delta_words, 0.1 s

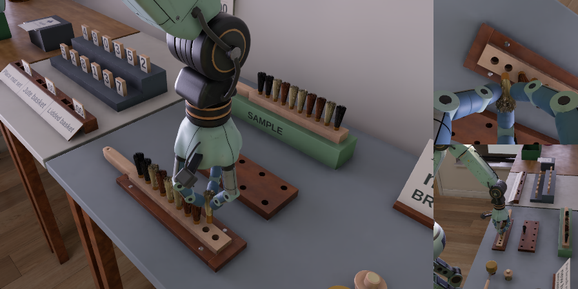R -7 414 418, 0 100 0, -69 0 72, 13, tips 0 -13 146, 12 7 146, -14 8 146. Base. Camera 507, 1 60 80, 100 -1 0

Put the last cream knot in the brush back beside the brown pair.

R left 5 down 8 near 4 tipaway 0 close 12t500505498i494496496m507496497 B500500500
